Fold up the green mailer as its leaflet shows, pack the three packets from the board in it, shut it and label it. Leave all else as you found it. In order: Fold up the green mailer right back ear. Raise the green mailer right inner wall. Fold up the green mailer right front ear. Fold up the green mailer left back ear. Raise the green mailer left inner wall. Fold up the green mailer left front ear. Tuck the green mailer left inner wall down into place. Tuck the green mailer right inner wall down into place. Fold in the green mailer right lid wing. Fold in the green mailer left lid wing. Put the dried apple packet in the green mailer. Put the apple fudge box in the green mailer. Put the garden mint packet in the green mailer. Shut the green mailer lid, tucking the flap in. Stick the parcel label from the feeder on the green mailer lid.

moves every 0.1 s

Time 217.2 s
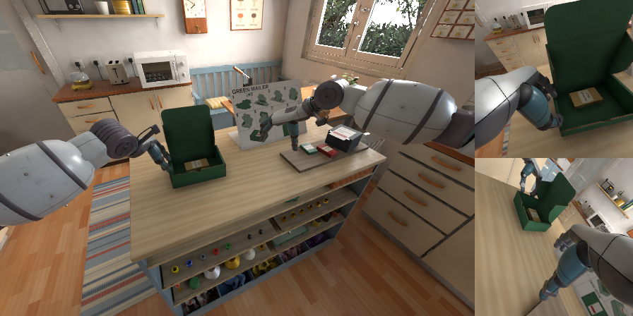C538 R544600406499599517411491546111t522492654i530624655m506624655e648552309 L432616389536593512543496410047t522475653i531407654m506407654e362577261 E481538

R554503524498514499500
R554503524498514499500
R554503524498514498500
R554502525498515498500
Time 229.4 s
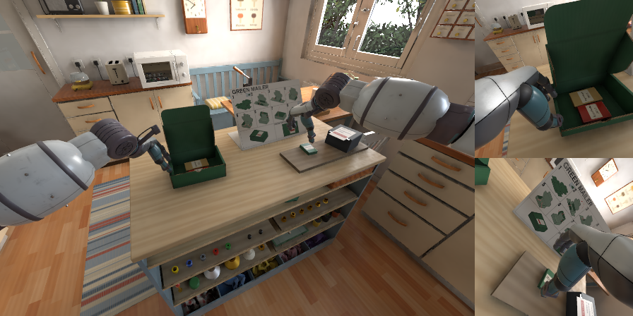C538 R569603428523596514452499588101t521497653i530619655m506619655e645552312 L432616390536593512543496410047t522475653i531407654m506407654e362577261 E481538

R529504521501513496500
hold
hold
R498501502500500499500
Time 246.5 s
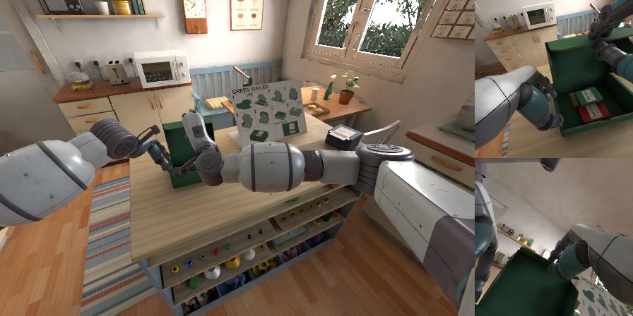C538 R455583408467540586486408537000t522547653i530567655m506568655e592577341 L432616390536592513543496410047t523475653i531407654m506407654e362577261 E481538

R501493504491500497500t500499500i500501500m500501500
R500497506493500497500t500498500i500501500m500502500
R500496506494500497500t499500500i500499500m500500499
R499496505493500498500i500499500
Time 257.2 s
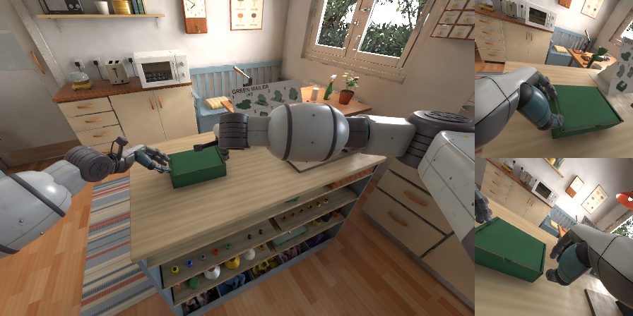C538 R491604394502595531481470594029t522534653i530583655m506583655e610556338 L431617389568569524540492409047t524475653i531408654m506407654e357587246 E481538

R562499518511518496500t499501500i500499500m500499500e528499485
R562498518511518496500t500502500i500498500m500498500e526500485
R562499518511518496500t500499500i500500501m500499500e524501485
R562499518511518496500e522501485
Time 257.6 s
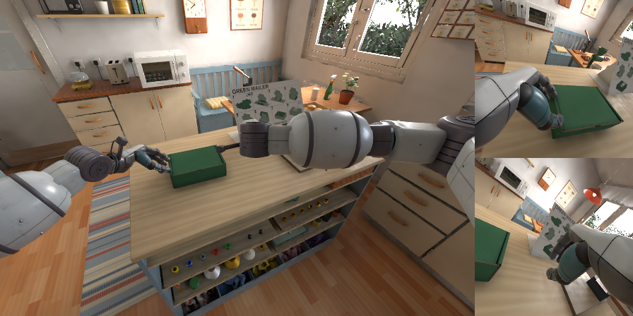C538 R517602401514589543502457590025t522536653i530581655m506581654e621555332 L431617389568569524540493409047t524475653i531408654m506407654e357587246 E481538

R562499519511518496500e520501486
R562499519511518496500e519501486
R562499519511518496500e517502487
R561498520512519496500e516501488
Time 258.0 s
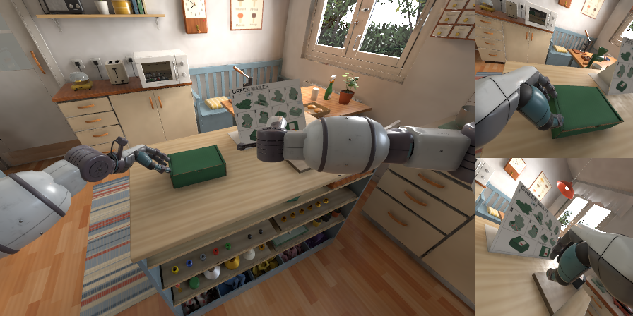C538 R539601407527582550519445581026t522535653i530581655m506581654e630556326 L431617389568569524540493409047t524475653i531408654m506407654e357587246 E481538

R562500520512519496500e513502489
R561499520512518497500e511502490
R562499520511518497500e511503490
R561499519511518496500e509503492
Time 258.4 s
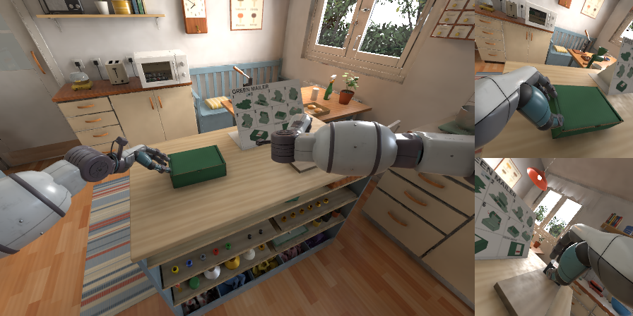C538 R568599416545572553537431562026t522535653i530581655m506581654e635556321 L431617389568569524540493409047t524475653i531408654m506407654e357587246 E481538

R561499520511518496500e506502494
R561500520511518496500e504502496
R558504521511517496500e502503498
R553511522510514495500
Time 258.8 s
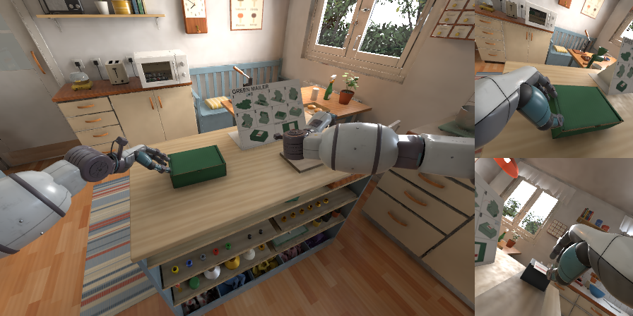C538 R593599424561561550546421541026t522535653i530581655m506581654e638557319 L431617389568569524540493409047t524475653i531408654m506407654e357587246 E481538

R543519522508509495500
R534526521507504494500
R527530520505501494500
R523532519504500494500e492512504
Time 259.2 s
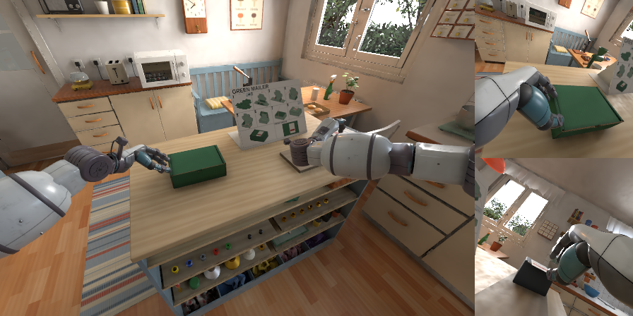C538 R608608432568552551542415531026t522535653i530581655m506581654e636562319 L431617389568569524540493409047t524475653i531408654m506407654e357587246 E481538

R516525515503500495500e493508504
R508515508
hold
hold
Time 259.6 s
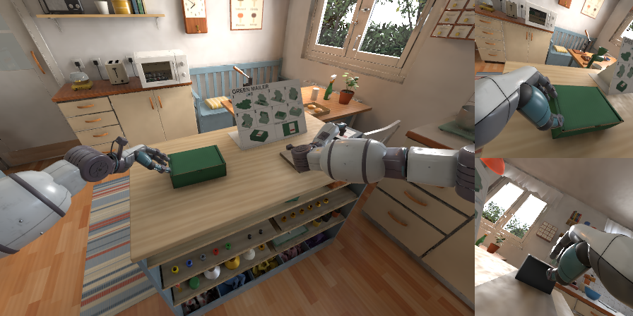C538 R611613434570548552539412529026t522535653i530581655m506581654e634564320 L431617389568569524540493409048t524476653i531408654m506407654e357587246 E481538

hold
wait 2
R500500501
hold
hold
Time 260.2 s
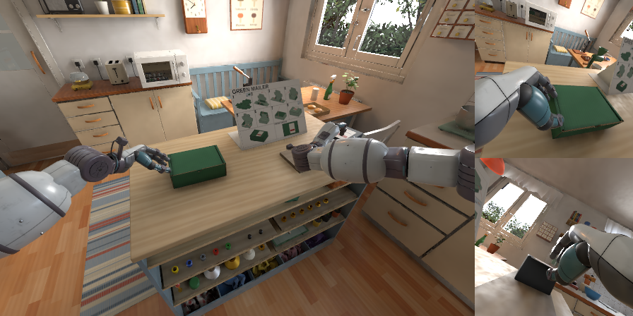C538 R611612434570549552539413529026t522535653i530581655m506581654e634564320 L431617389568569524540493409047t524475653i531408654m506407654e357587246 E481538

hold
R500505504
R501508507
R506507511
R511503512
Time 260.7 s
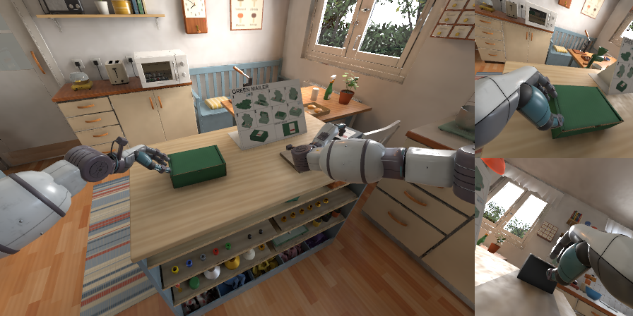C538 R612614436570549552539413529026t522535653i530581655m506581654e633565321 L431617389568569524540493409047t524475653i531408654m506407654e357587246 E481538

R514501512
R512501510
R507501506
hold
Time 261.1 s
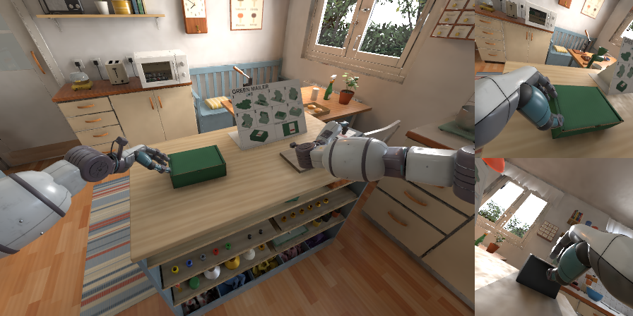C538 R617614439570549552539413529026t522535653i530581655m506581654e634565321 L431617389568569524540493409048t524475653i531408654m506407654e357587246 E481538

R500502502
Rt500501500i500496499m500499500
Rt500504500i500493499m500496500
hold
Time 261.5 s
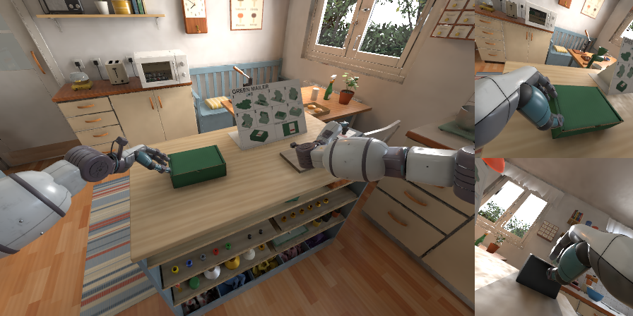C538 R617614440570549552539413529020t522537653i530576654m506579654e634565321 L431617389568569524540493409047t524475653i531408654m506407654e357587246 E481538

Rt500504500i500496500m500496500
Rt500503500i500496500m500496500
Rt500503500i500496500m500496500
Rt499503500i500496500m500495500
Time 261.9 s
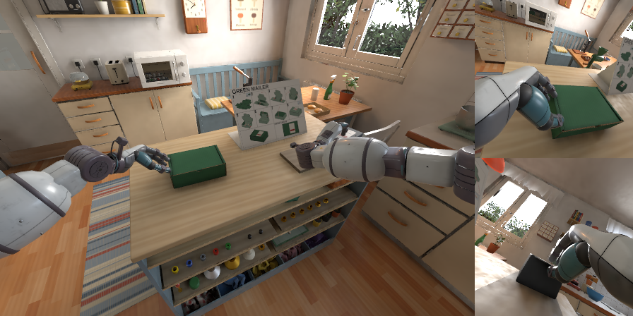C538 R617614440570549552539413529011t522541653i530571654m506574654e634565321 L431617389568569524540493409047t524475653i531408654m506407654e357587246 E481538

Rt499503500i500496500m500495500
Rt500504500i500496500m500495500
Rt500504500i500495500m500495500
Rt500504500i500496500m500495500
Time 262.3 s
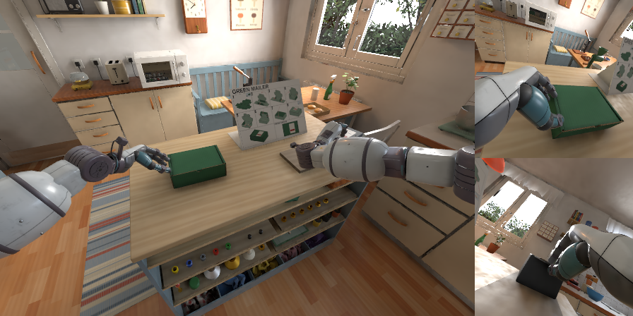C538 R617614440570549552539413529003t521545653i530567655m506568654e634565321 L431617389568569524540493409047t524475653i531408654m506407654e357587246 E481538

Rt500499500i500499500m499500500
Rt501507498i500496498m500499499
Rt502514495i500492496m500497497
Rt502518494i499489495m501495497
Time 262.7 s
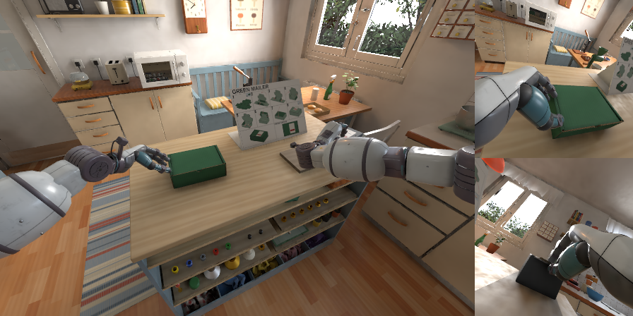C538 R617614440570548552539412529000t522548652i530567654m506567654e634565321 L431617389568569524540493409047t524475653i531408654m506407654e357587246 E481538

Ri499488495m501494497
Ri499487495
hold
hold
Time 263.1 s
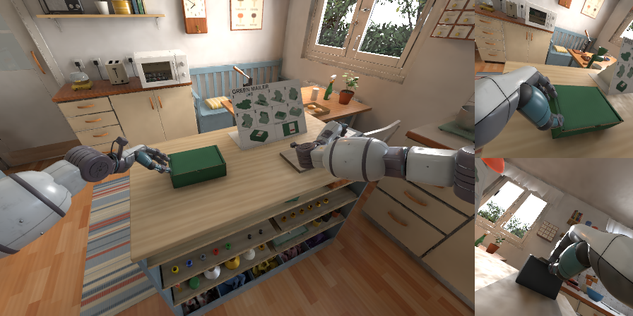C538 R617614440570548553539412529000t522549652i529566654m506567654e634565321 L431617389568569524540493409047t524475653i531408654m506407654e357587246 E481538

hold
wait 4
R499497501
R499491501
R499487501e504491499
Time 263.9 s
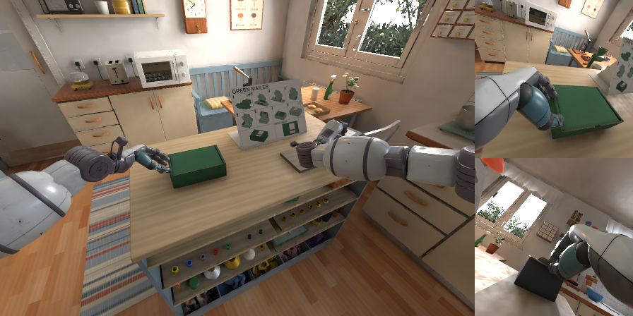C538 R617612439570548552539412529000t522550652i529565654m506566653e634564320 L431617389568569524540493409048t524476653i531408654m506407654e357587246 E481538

R498486501e504489499
R499482501
R501479502
R502477503500500500500
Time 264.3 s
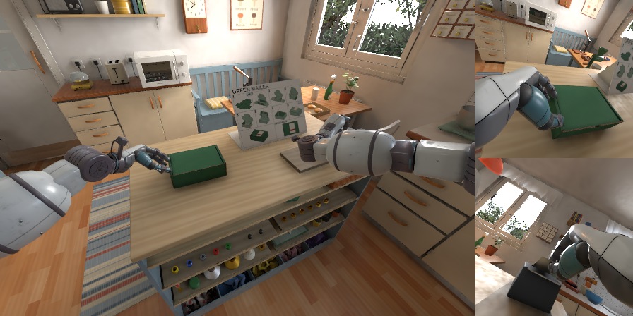C538 R617604439570548552539413529000t522550652i529565654m506566653e636560319 L431617389568569524540493409048t524476653i531408654m506407654e357587246 E481538

R500475502
R498472501
R497472499
R497483499
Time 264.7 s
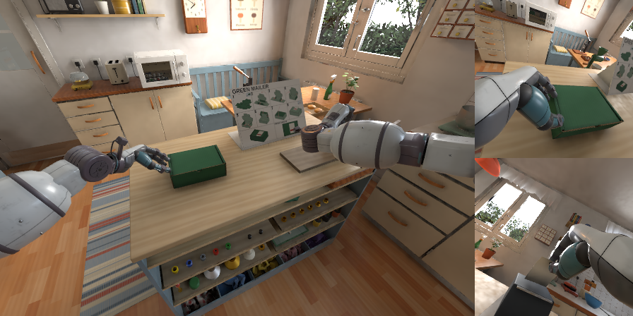C538 R617593439570549553539413529000t522550652i529565654m506566653e639557318 L431617389568569524540493409048t524475653i531408654m506407654e357587246 E481538

R498494501
hold
hold
R482495494e497496503
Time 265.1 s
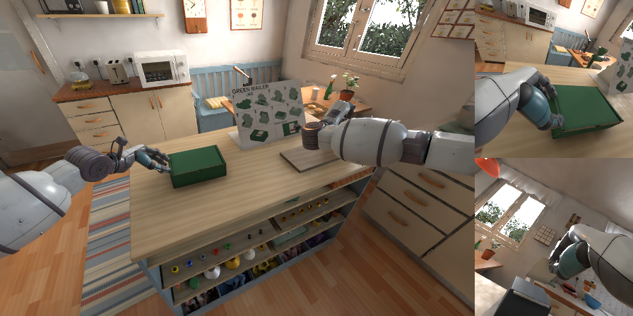C538 R616591439570548553539413529000t522550652i529565654m506566653e639557318 L431617389568569524540493409048t524476653i531408654m506407654e357587246 E481538

R463488485500499500500e494495506
R447487480500495500500e493496507
R443494479500492500500e494499506
R440499480500488501500e495501505
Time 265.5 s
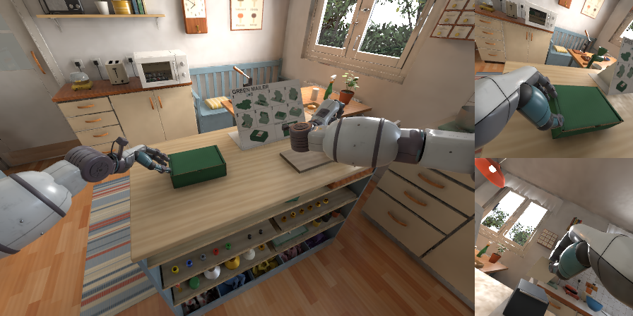C538 R598586431566548557537412531000t522550652i529565654m506566653e637555320 L431618389568569524540493409047t524475653i531408654m506407654e358587246 E481538

R438503481500486501500e495501505
R437504480500484501500e494503505
R436504480500484500500e491504507
R437505480500484500500e488505509
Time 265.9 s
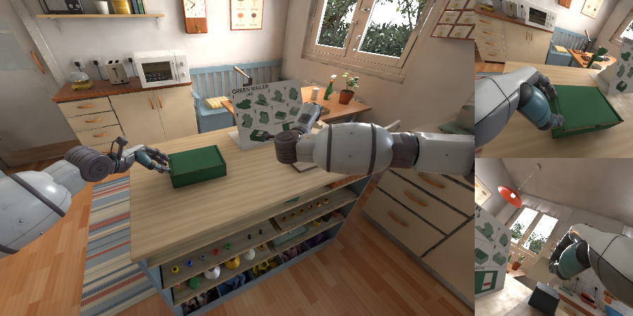C538 R572586423552549570531413538000t522550652i529565654m506566653e634556322 L431617389568569524540493409048t524475653i531408654m506407654e357587246 E481538

R437505481500484501500e487505510
R436504481500484501500e486505511
R436503481500484501500e484505512
R436504481500483501500e481505513
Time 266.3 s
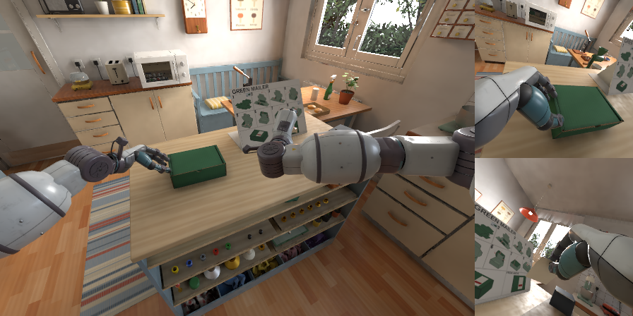C538 R546587415535549580523413543000t522550652i529565654m506566653e628558327 L431617389568569524540493409048t524475653i531408654m506407654e357587246 E481538

R438504482500483501500e480504513
R437504482500483501500e480505513
R437504482500484501500e478506514
R438504482500484501500e476506514
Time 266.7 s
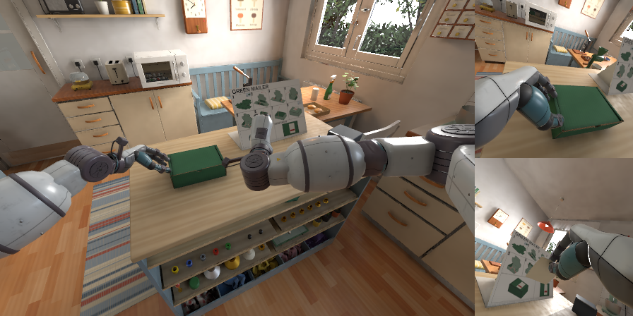C538 R523588407518549586515413547000t522550652i529565654m506566653e620560332 L431617389568569524540493409048t524475653i531408654m506407654e357587246 E481538

R438504482500483501500e475506513
R437503482500483501500t501512496i500488495m500495498e474505513
R437505482500483501500e473506513
R437505485500483501500e472505513
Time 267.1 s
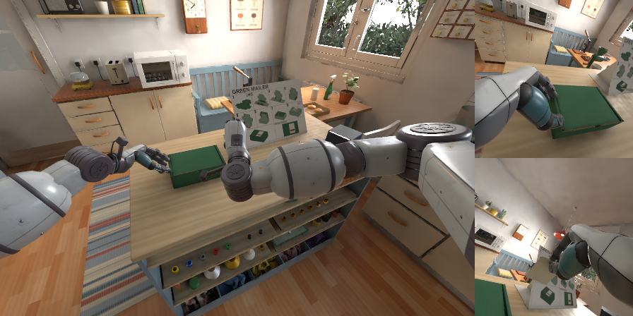C538 R493589398495548587504413549000t521550652i530564654m506566654e608563338 L431617389568569524540493409048t524475653i531408654m506407654e357587246 E481538

R440508489500484501500e472504512
R450510499500486500500e477503509
R460514507500488500500e483502507
R468517514500489500500
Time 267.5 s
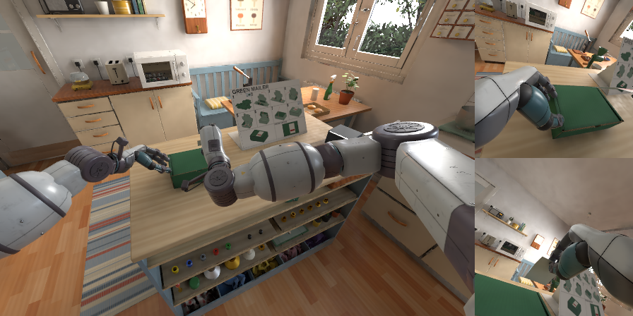C538 R472593395479548585494412548000t521550652i530564654m506566654e598564342 L431617389568569524540493409048t524476653i531408654m506407654e358587246 E481538

R472517516500490501500
R483512512499493500500
R493506506
hold
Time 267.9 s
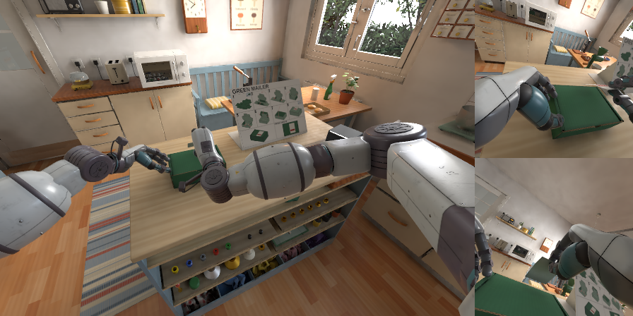C538 R463597399471548582490413548000t521550652i530564654m506566654e595566343 L431617389568569524540493409048t524476653i531408654m506407654e357587246 E481538

R501502502
hold
hold
R500509502500501501500
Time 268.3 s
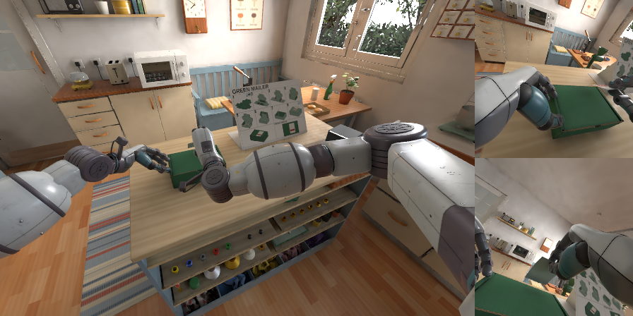C538 R463597399470548582490413548000t521550652i530564654m506566654e595566343 L431617389568569524540493409048t524476653i531408654m506407654e357587246 E481538

R500515502500503501500e493507501
R500518501
R500514500
R502514498
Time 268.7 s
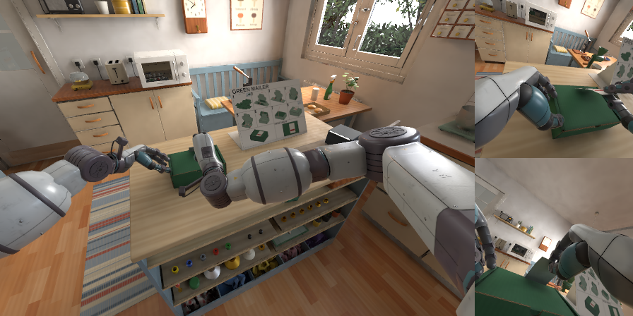C538 R464601399472548583492413548000t521550652i530564654m506566654e593569343 L431617389568569524540493409048t524476653i531408654m506407654e357587246 E481538

R503514495
R503515493
R502516494e500506498
R502515495e499504499
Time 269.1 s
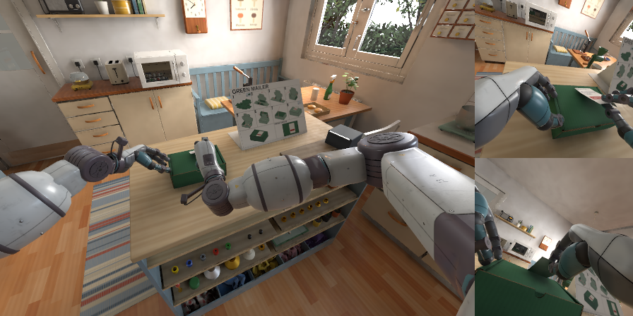C538 R465608396472548583492413548000t521550652i530564654m506566654e593572342 L431617389568569524540493409048t524476653i531408654m506407654e357587246 E481538

R502515496
R501515497
R501513499
hold
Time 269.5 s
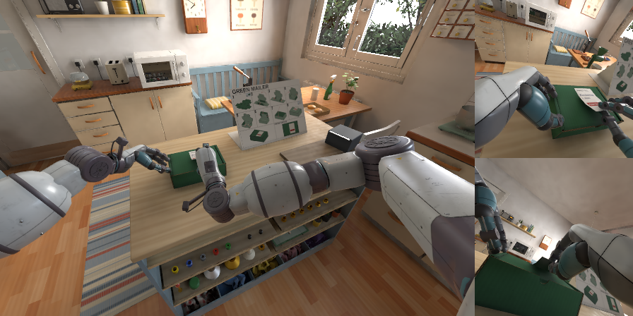C538 R466613394472548583492413548000t521550652i530564654m506566654e593575341 L431617389568569524540493409048t524476653i531408654m506407654e357587246 E481538

R500504501
hold
hold
hold
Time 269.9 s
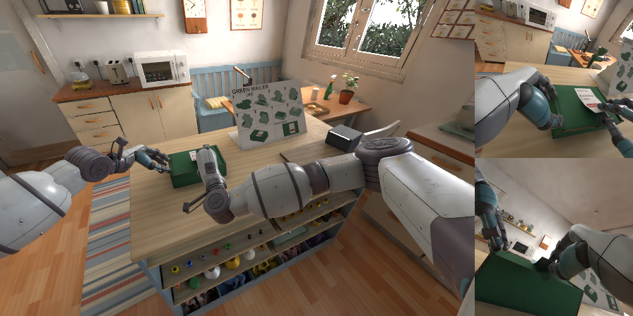C538 R466614394472548583492413548000t521550652i530564654m506566654e593575341 L431617389568569524540493409048t524476653i531408654m506407654e357587246 E481538

hold
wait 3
R499499502t500506498i500494498m500497499
R499498503t501500500i500499500m500499500
R499498503t500499500i500501500m500501500
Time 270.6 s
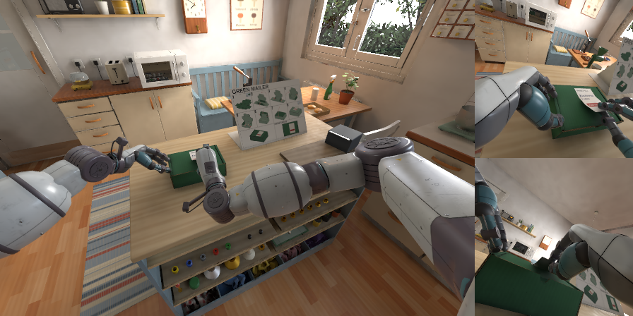C538 R466613394472548583492413548000t521549652i530565654m506566654e593575341 L431617389568569524540493409048t524476653i531408654m506407654e357587246 E481538

R500498503t500501500i500500499m500500499
R500498503t500501500
R500498503t500500499i500501500m500501500
Rt500496499i500504500m500505500
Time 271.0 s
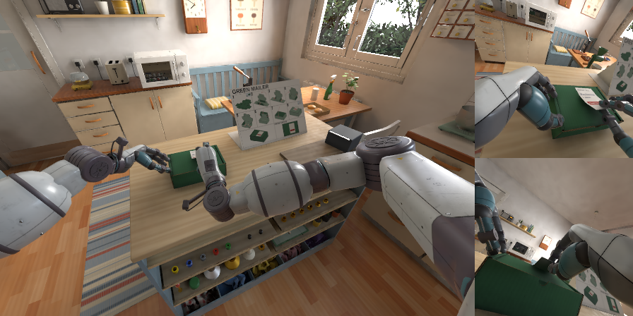C538 R466611394472548583492413548000t522548652i530566654m506567654e594574341 L431617389568569524540493409048t524476653i531408654m506407654e357587246 E481538

R500501501t500491500i500510500m500510500
R502502495t500489502i500509501m500508501e501498500
R505501489t500490502e504498499
R506500484t500492501e506499498
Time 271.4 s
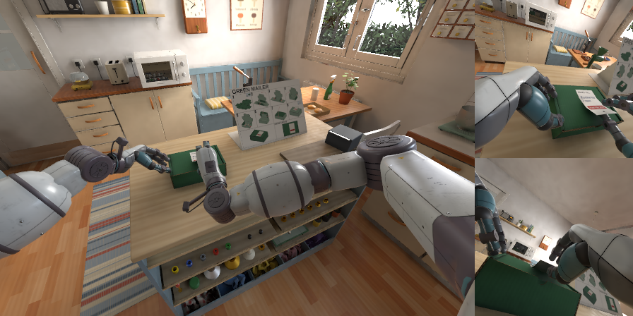C538 R467611392472548583492413548018t522537653i530575654m506576654e594574341 L431618389568569524540493409048t524476653i531408654m506407654e357587246 E481538

R506499483499500499500e507500498
R504493487495500498500e507494499 Lt494502500i500499500m500499501
R502486494490500496500t501501500e507485501 Lt492502499i500499500
R498480506482500494500e507471505 Lt491503499
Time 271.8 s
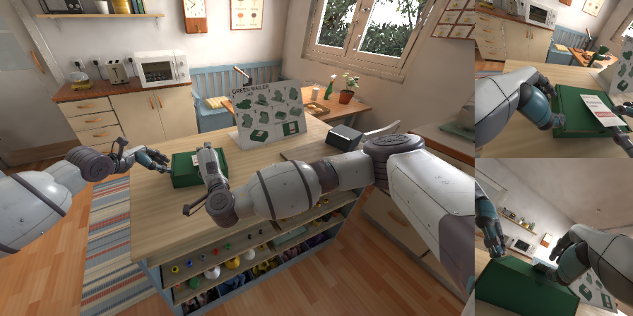C538 R469608387473554580489416553022t521533653i530576655m506576654e597571340 L431618389569569523540491409049t528476653i530407654m506406655e358587246 E481538

R494481516475499491500t500503500e504464507 Lt490503500
R490486522472497489500t500503500e500461508 Lt488503500
R488494524471495489500t500503500e495463507 Lt487503500
R488499526471495489500t500503500e490464508 Lt487504500
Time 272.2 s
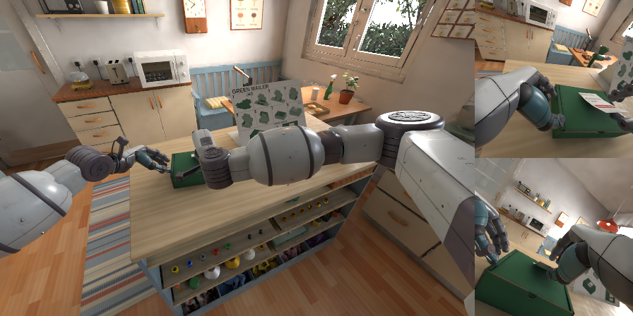C538 R466604392480578559479438576020t521536653i530576655m506576654e597556343 L431618389569569524541491409049t526476653i530407654m506406655e358587246 E481538

R487500528471495489500e483466509 Lt486504500
R487505528471495489500e476471510 Lt486504500
R487508529472496490500t500501500e470477510
R488515530472498490500 Lt485505500
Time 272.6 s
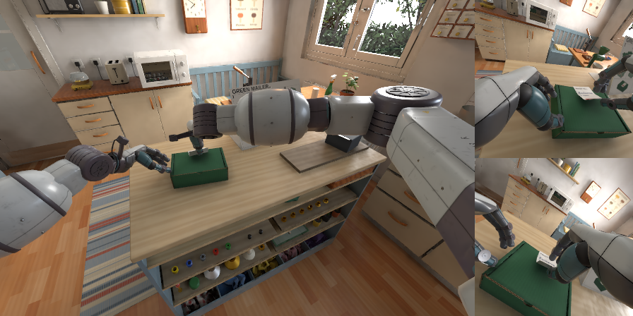C538 R462606401492597522466476591017t522538653i530576655m506576654e588545347 L431618389569569524541491409049t525476653i530407654m506406655e358587246 E481538

R488519528475499491500 Lt484505499
R492514518484500495500
R497506507 Lt484506499
R501500501499500500500t499499500 Lt483505499
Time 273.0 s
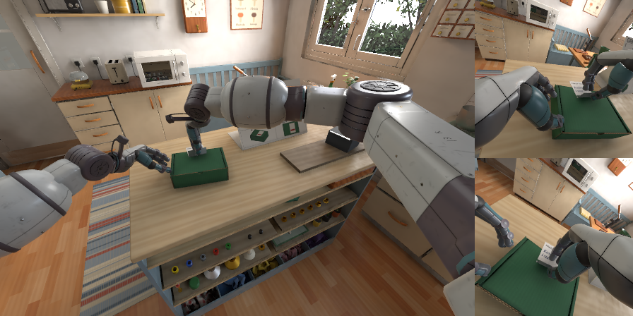C538 R458612409502600494464507593017t522539653i530576655m506576654e577544349 L431618389569569524541490409051t524477653i530407654m506406655e358587246 E481538

R501500500 Lt483505499
Lt483505498
Lt483506498
R499502501502500501500 L500512499t483507498
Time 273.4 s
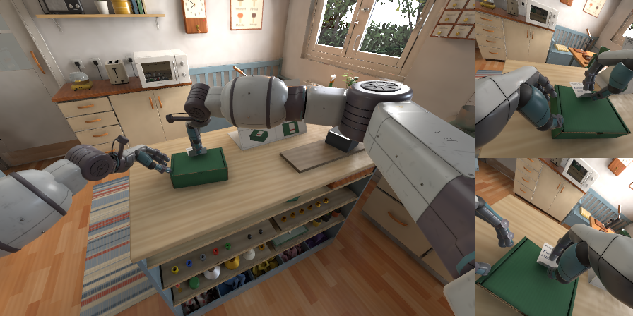C538 R458611409502600494464507593017t521538653i530576655m506576654e576544350 L431617389569569524541490409050t523476653i530407654m506406655e358587246 E481538

R500501500508499503500 Lt482507499
R502501498514498505500e520503496
R502501497517497507500
R501501496516496506500i500497500m500498500 Lt481506498
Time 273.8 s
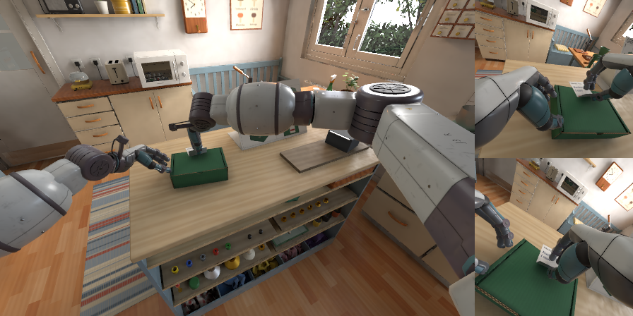C538 R459611409497600507462493592018t521538653i530576655m506576654e583545348 L431617389569568524541490409050t523477653i530407654m506406655e358587246 E481538

R501503495509498504500t500501500i500495500m500495500 Lt481507498
R501503495i500495500m500495500
R501503495i500494500m500495500
R501502496i500494500m500495500 Lt481508498
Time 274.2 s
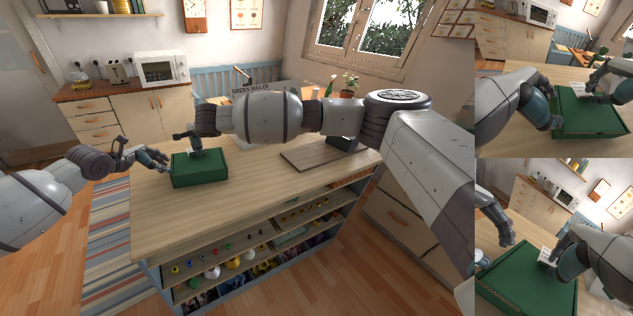C538 R459611407492598518461480590011t521539653i530570655m506571655e587548347 L431617389569569524541490409050t522477653i530407654m506406655e358587246 E481538

R501502498i500494500m500495500
Rt500501500i500497500m500498500
Rt501505499i500498499m500500499
Rt501509498i500496498m500500499 Lt480508498
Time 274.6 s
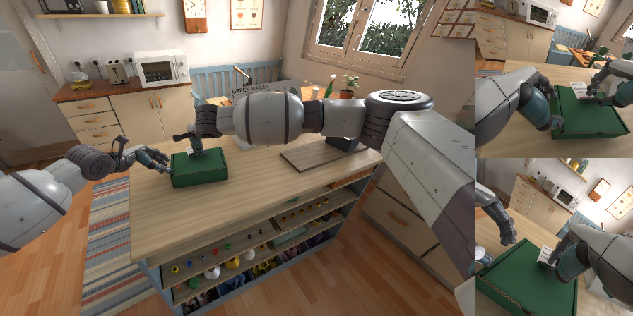C538 R460612406492598518461480590006t521539653i530565655m506567655e587548347 L431617389569569524541490409050t522477653i530407654m506406655e358587246 E481538

Rt501512497i500494497m500498498
hold
Rt501507498i499495498m500497499
hold
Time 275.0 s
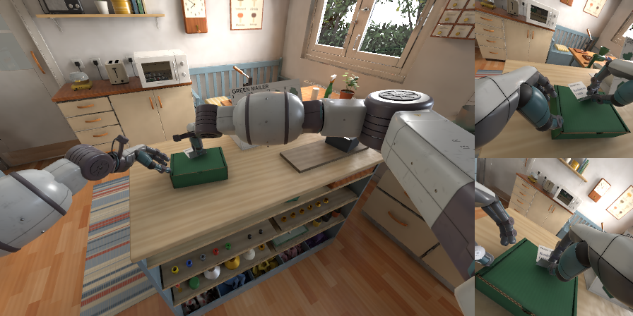C538 R460612406492598518461481590000t522547652i530563653m506566653e587548347 L431617389569569524541490409050t522477653i530407654m506406655e358587246 E481538

hold
R500496500505500502500i500494498 Lt481509498
R500492499510500504500t501507498e510502497
R501490498512500505500m500498499
